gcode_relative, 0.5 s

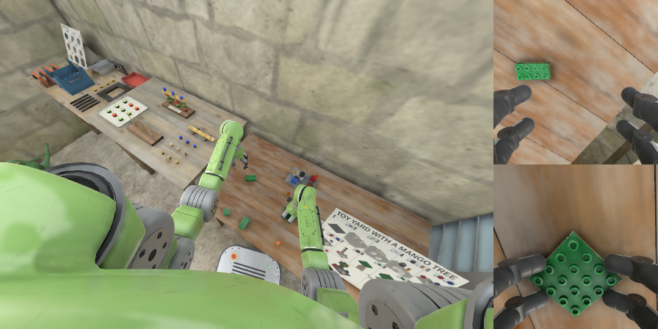R 399 -148 15, 0 0 -100, -87 49 0, 51, tips 19 -34 138, 18 33 135, -18 33 135, -18 -35 136. L 532 195 158, 0 0 -100, -26 96 0, 86, tips 19 51 147, 18 -51 147, -18 -50 147, -18 51 147. Base. Camera 99 18 896, 51 13 -85, 25 -97 0

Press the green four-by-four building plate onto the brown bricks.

T1 G91 G1 X97.9 Y-42.5 Z61.3 A0.0 B-0.2 C-26.9 S35.9
T1 M100 (thumb) 0.3 1.1 -0.7
T2 G91 G1 X0.1 Y0.0 Z0.0 A0.0 B0.0 C0.0 S86.1
